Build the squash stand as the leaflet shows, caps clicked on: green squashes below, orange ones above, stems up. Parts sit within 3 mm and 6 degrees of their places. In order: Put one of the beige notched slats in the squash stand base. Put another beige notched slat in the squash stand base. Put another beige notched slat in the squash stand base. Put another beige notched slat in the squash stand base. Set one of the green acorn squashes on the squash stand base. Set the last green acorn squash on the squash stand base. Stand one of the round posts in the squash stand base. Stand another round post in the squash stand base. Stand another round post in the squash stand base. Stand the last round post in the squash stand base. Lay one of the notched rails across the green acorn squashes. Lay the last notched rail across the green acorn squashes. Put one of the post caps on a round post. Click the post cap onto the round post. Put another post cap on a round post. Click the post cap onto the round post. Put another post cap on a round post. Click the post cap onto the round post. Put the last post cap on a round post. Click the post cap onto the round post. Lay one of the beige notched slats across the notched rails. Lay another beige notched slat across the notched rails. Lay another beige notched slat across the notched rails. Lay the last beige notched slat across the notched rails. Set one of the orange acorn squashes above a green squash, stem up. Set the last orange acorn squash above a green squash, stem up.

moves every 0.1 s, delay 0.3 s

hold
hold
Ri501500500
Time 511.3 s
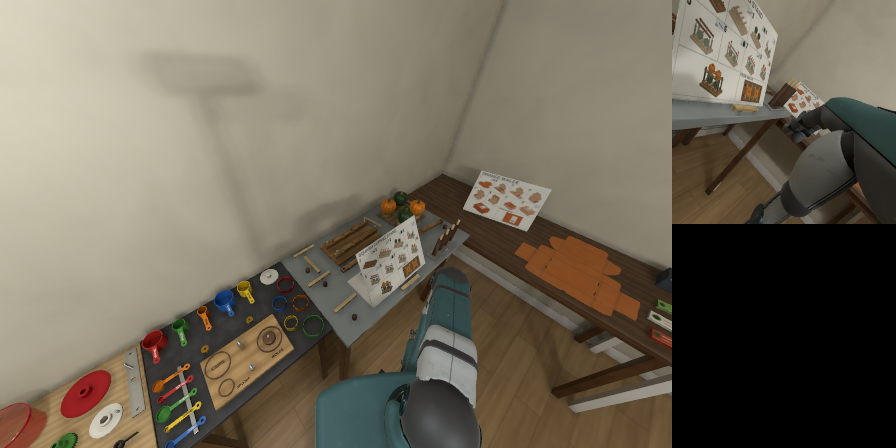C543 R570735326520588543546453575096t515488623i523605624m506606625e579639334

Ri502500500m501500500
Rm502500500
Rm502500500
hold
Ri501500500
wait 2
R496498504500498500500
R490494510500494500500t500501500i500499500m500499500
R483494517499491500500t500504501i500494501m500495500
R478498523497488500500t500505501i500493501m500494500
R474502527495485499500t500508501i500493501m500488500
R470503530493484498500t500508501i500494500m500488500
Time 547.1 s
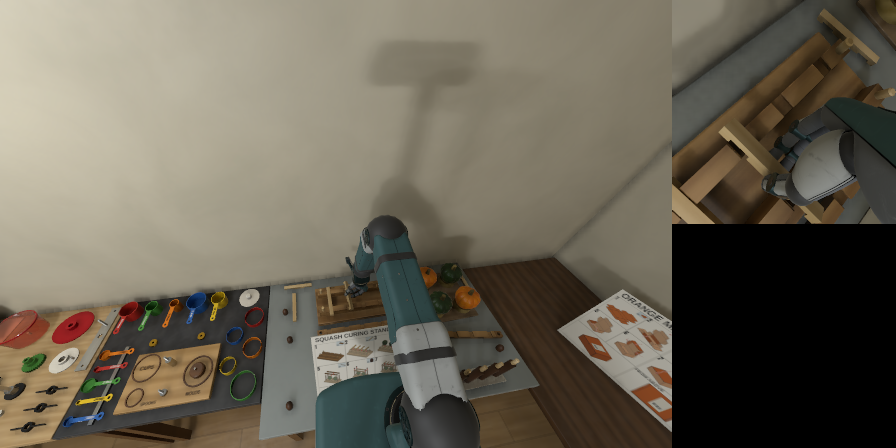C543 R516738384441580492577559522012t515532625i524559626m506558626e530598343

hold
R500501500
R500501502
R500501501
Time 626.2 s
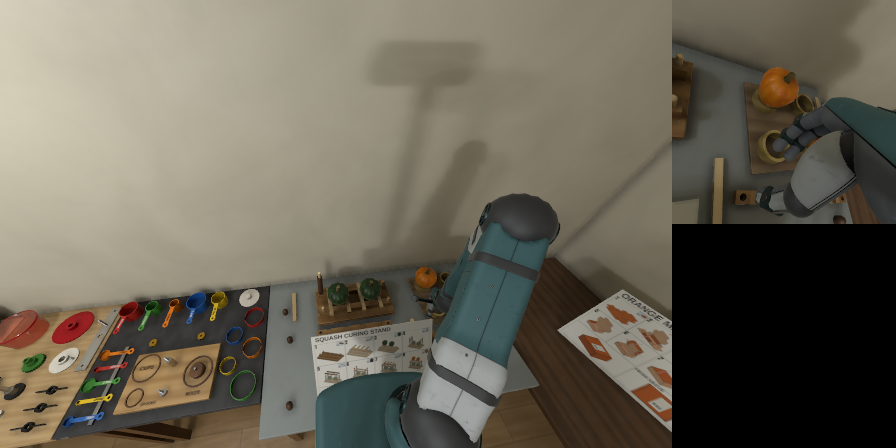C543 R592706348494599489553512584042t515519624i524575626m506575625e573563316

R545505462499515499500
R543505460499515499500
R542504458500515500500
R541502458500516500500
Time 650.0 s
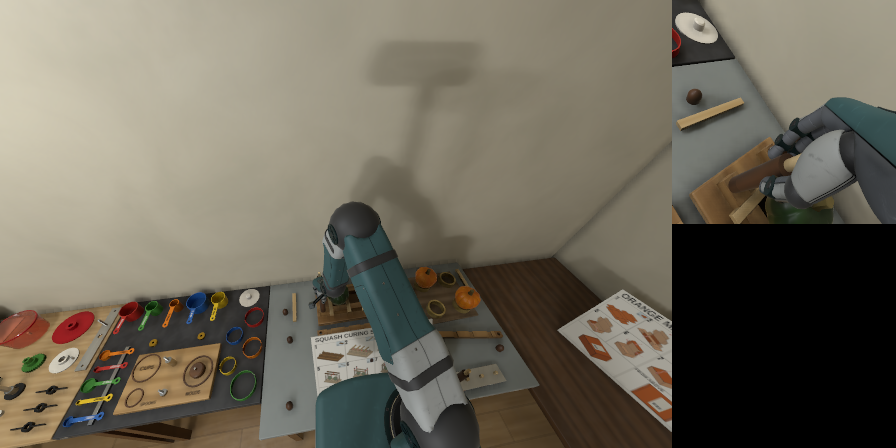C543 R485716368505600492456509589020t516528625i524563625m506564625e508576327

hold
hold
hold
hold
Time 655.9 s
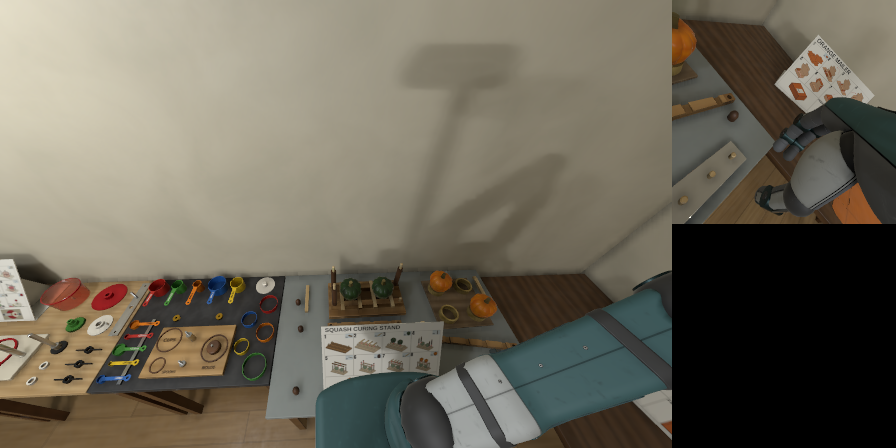C543 R636701288503600501597497523041t515519624i523575625m507575625e600561276

B491499553
B493500540
R501500499 B496500524
B497500511
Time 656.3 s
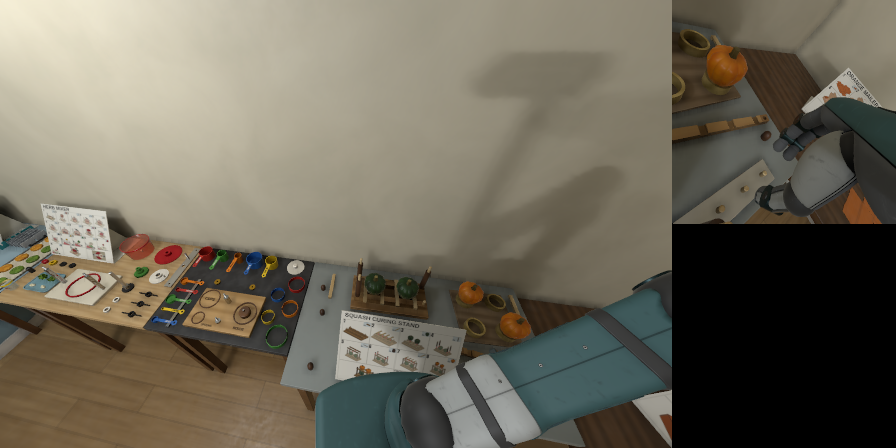C543 R636701288503600501597497523041t515519624i523575625m507575625e600561276

B493500510
B484500519
B473499532
B463498544
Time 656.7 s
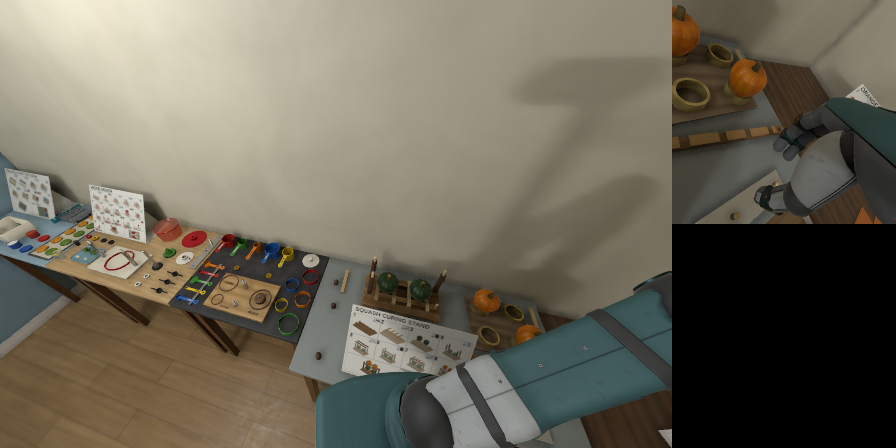C543 R636701288503600501597497523041t515519624i523575625m507575625e600561276

B455498554
R500499500 B449497561
R500500501 B443496569
B438496575
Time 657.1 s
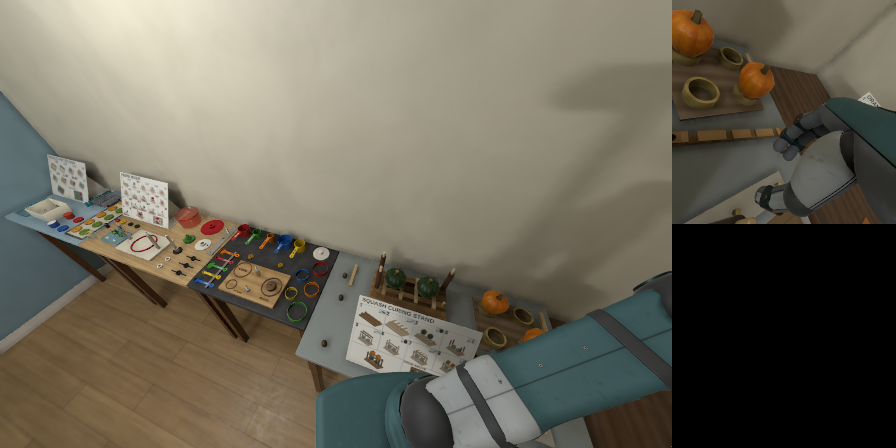C544 R636701288503600501597497523041t515519624i523575625m507575625e600561274

R500500499 B436496577
B435495579
B436495579
B439496573
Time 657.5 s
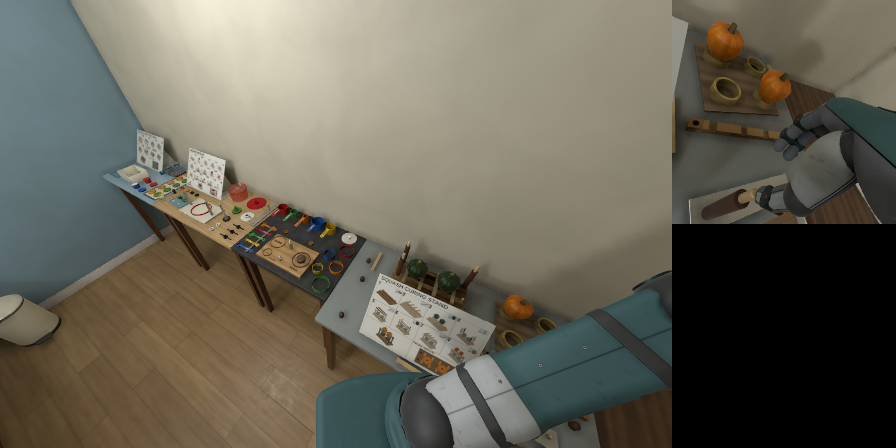C544 R636701288503600501597497523041t515519624i523575625m507575625e600561273

B443496568
B448497562
B455497554
B464498543
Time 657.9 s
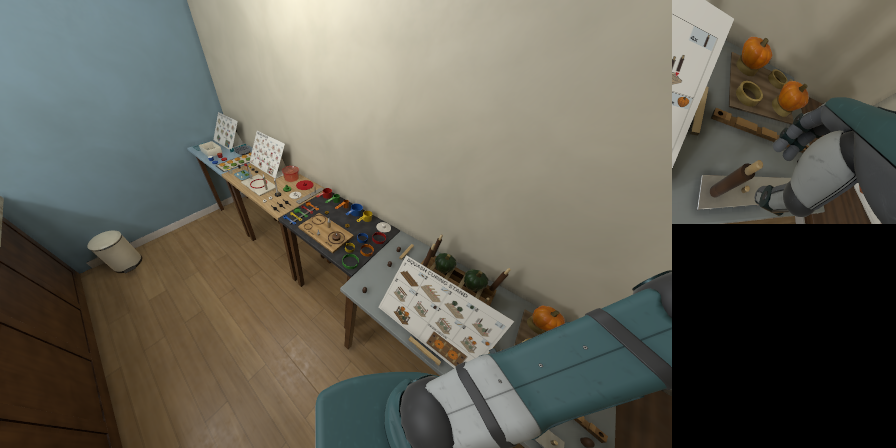C543 R636701288503600501597497523041t515519624i523575625m507575625e600561276

B473498532
R500500501 B483499519
B493499508
R501500501
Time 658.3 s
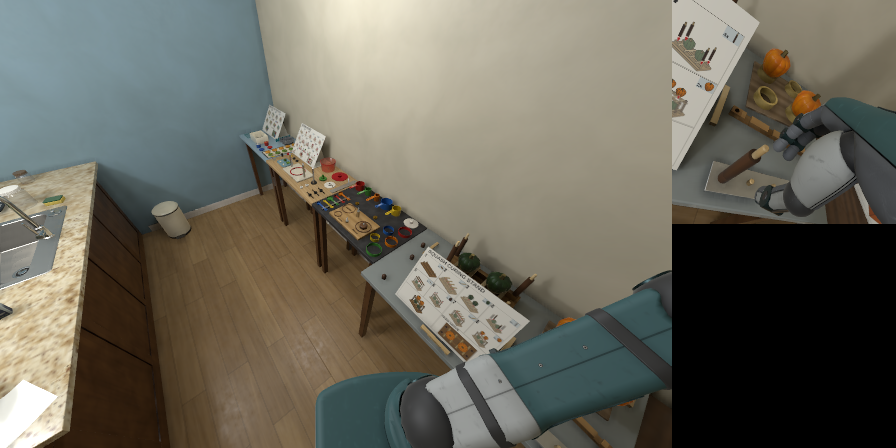C543 R636701289503600501597497523041t515519624i523575625m507575625e600561277

hold
R500500500
hold
hold
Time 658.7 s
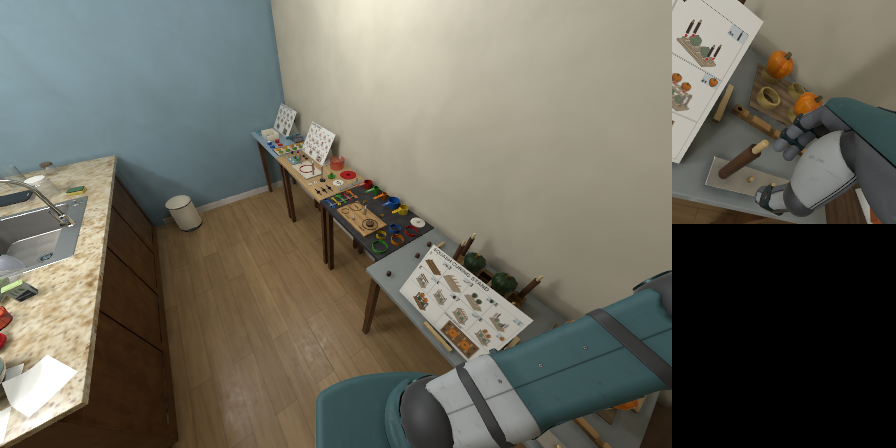C543 R636701288503600501597497523041t515519624i523575625m507575625e600561276

hold
hold
hold
hold
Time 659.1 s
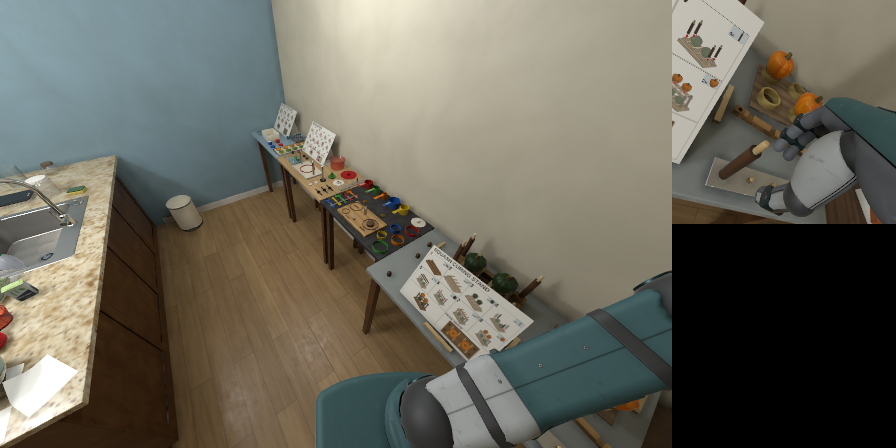C543 R636701288503600501597497523041t515519624i523575625m507575625e600561276

R503496501 B500500500
R508494503
R516500506500500501500
R522510508
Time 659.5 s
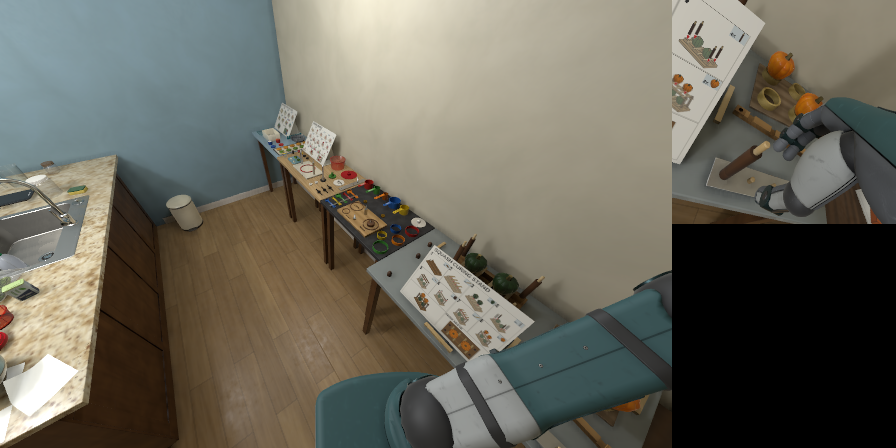C543 R636701288503600501597497523041t515519624i523575625m507575625e600561276

R526520509499499501500
R527524509499499501500
R520521507
R511515504500500500500
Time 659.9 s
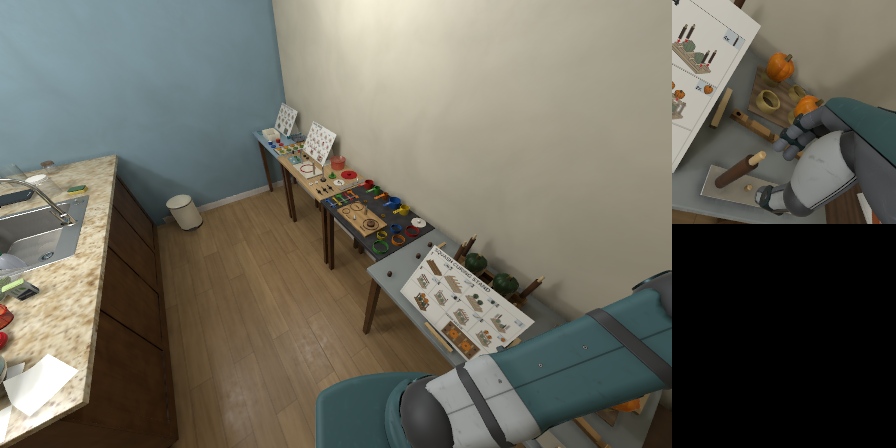C543 R642702290501600501597498523041t515519624i523575625m507575625e601562276

R504508501500500500500
hold
hold
hold
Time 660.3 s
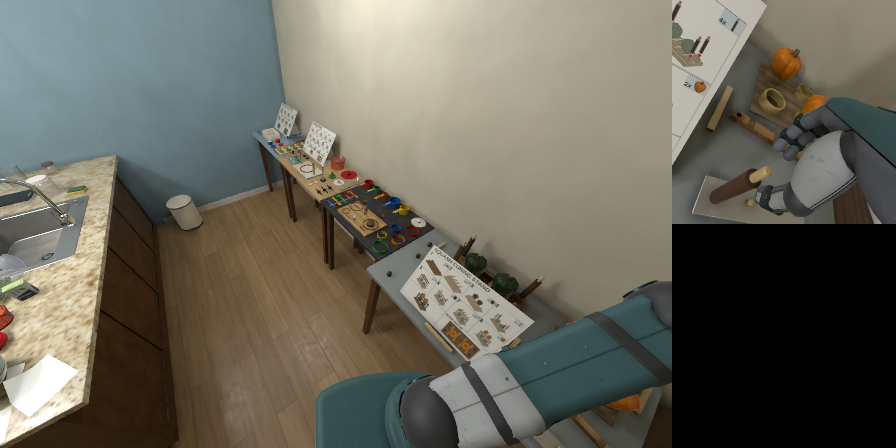C543 R650710293500600500597500524041t515519624i523575625m507575625e607571278

R500510501
R501520501
R501527501
R501529501
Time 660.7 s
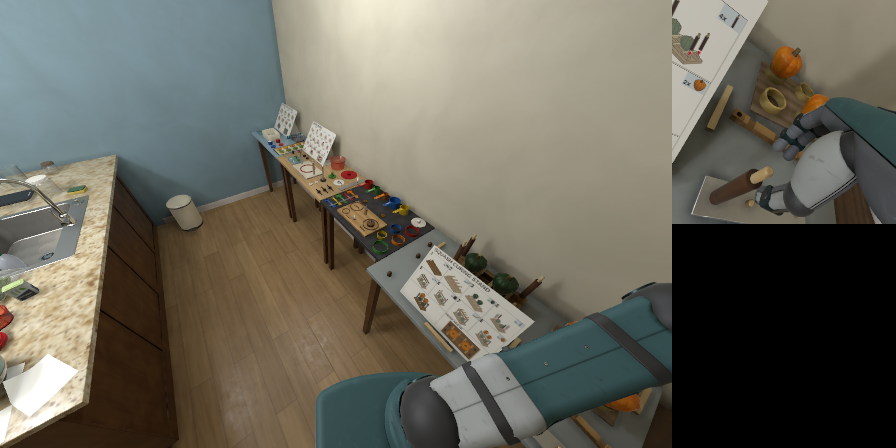C543 R651711293500600500597500524041t515519624i523575625m507575625e608572278

R500527501
R500522501
R500513500
hold
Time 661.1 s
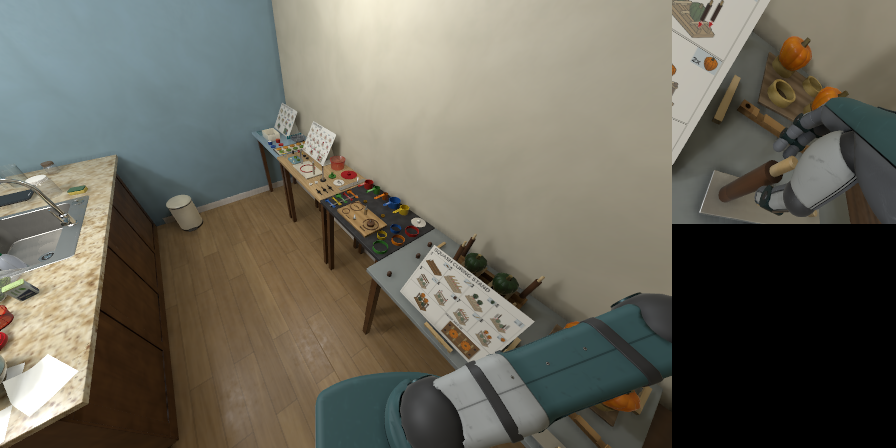C543 R651723293500600500597500524041t515519624i523575625m507575625e613581280

hold
Rt500506500i500495500m500495500
hold
Ri500495500m500495500
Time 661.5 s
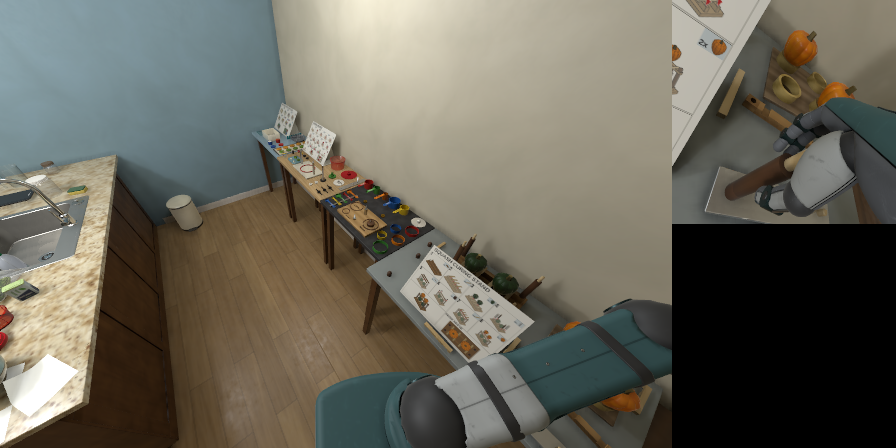C543 R651728293500600500597500524041t515519624i523575625m507575625e616587281

Rt500504500i500495500m500494500
Rt500504500i500495500m500495500
Rt500504500i500495500m500494500
Rt500505500i500495500m500494500
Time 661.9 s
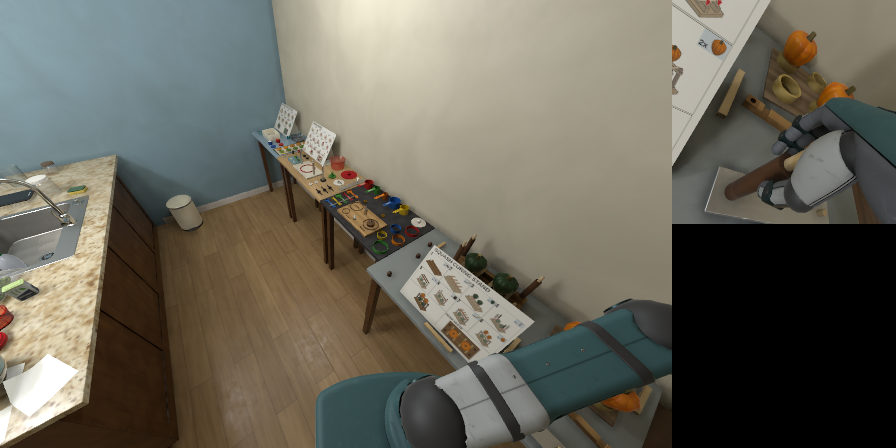C543 R651727293500600500597500524030t515524624i523570625m507570625e616587281

Rt500505500i500495500m500494500
Rt499500500i500495500m500499500
Ri500495500
Rt500507498i500498499m499496498
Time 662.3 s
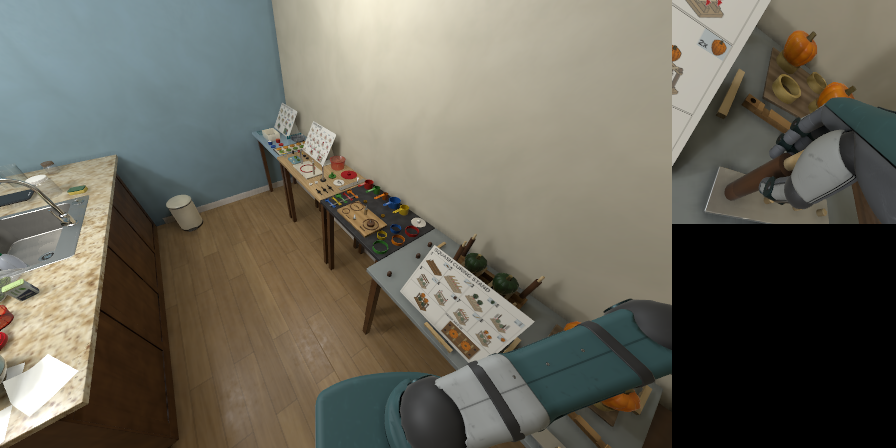C543 R651727293500600500597500524020t516528625i523563625m507563626e616587281

Rt501515496i499497498m499492497
Rt502517495i499496498m499492497
Ri499495498
Ri499494498m500492497
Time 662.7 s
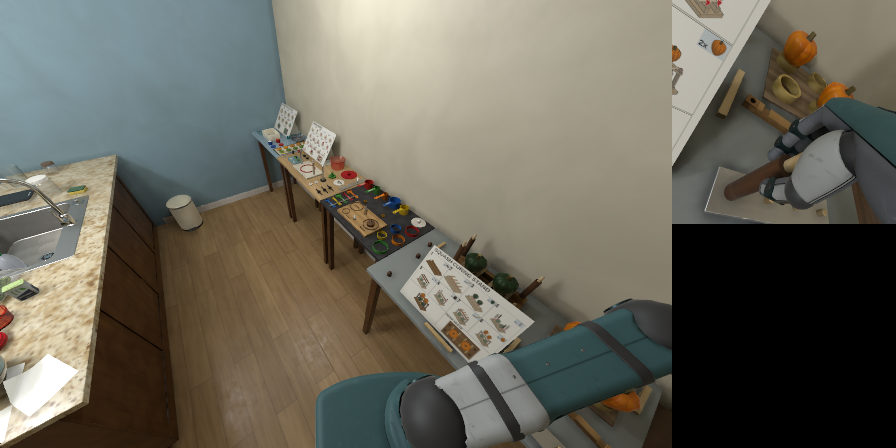C543 R651727293500600500597500524018t515528625i524561626m506562626e616587281

Rm500491497
hold
Rt500515496i499493498
hold
